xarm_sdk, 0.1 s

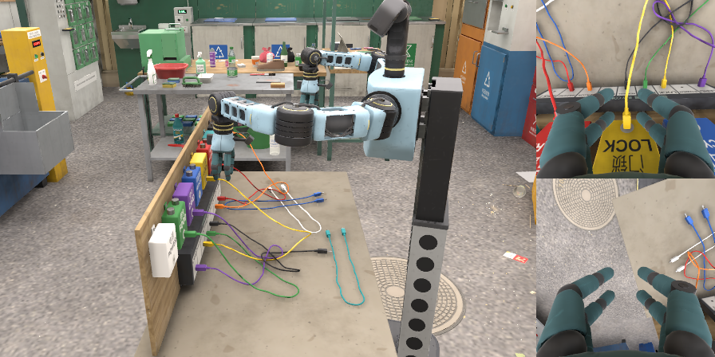R 401 -331 1116, 2 0 -100, 0 100 0, 30, tips 18 -23 131, 19 24 131, -19 23 131, -19 -24 131. L 518 285 1079, 5 1 -100, -23 97 0, 30, tips 19 23 131, 19 -23 131, -19 -24 131, -19 24 131. Base. Camera -51 1533 1657, 29 -87 -40, -95 -32 -1
right.set_servo_cartesian([401.2, -330.7, 1115.9, -180.0, 1.3, 179.8])
right.set_gripper_position(229)
right.move_thumb(18.4, -22.7, 130.7)
right.move_index(18.6, 23.5, 130.9)
right.move_middle(-18.6, 23.1, 131.1)
right.move_ring(-18.6, -23.5, 131.0)
left.set_servo_cartesian([517.5, 285.5, 1079.0, -179.9, 2.8, -166.7])
left.set_gripper_position(229)
left.move_thumb(18.8, 23.2, 131.3)
left.move_index(18.6, -23.1, 131.2)
left.move_middle(-18.6, -23.5, 131.0)
left.move_ring(-18.6, 23.7, 130.9)
base.move(0.0, 0.0, 0.0)

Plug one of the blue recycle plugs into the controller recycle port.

right.set_servo_cartesian([401.0, -330.8, 1115.9, -179.9, 1.3, 179.8])
right.set_gripper_position(230)
right.move_index(18.6, 23.8, 130.7)
right.move_middle(-18.6, 23.1, 131.2)
right.move_ring(-18.6, -23.5, 131.1)
left.set_servo_cartesian([484.6, 252.6, 1093.0, -180.2, 2.3, -180.2])
left.set_gripper_position(232)
left.move_thumb(18.8, 23.5, 131.3)
left.move_index(18.6, -23.8, 131.4)
left.move_middle(-18.6, -24.0, 131.1)
left.move_ring(-18.6, 23.8, 130.7)
base.move(0.0, 0.1, 0.0)
